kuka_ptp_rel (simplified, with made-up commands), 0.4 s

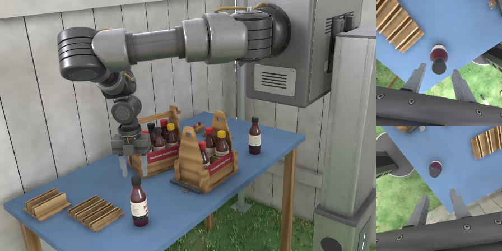R joints 105 48 -124 133 -67 -8 -79, 380 -320 282, 0 -1 -100, 93 -36 0, 42. L joints 91 53 -124 115 -60 -13 97, 412 366 191, 0 0 -100, -79 -62 0, 52. Torso joints 925. Base. Camera -395 1000 741, 62 -69 -37, -76 -65 -5

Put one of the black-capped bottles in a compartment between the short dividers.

R: PTP_REL {A1 0.00, A2 0.08, A3 -0.02, A4 0.06, A5 0.01, A6 -0.06, A7 -0.03}
L: PTP_REL {A1 -3.42, A2 -0.67, A3 -0.09, A4 -2.14, A5 2.56, A6 -2.25, A7 -1.74}
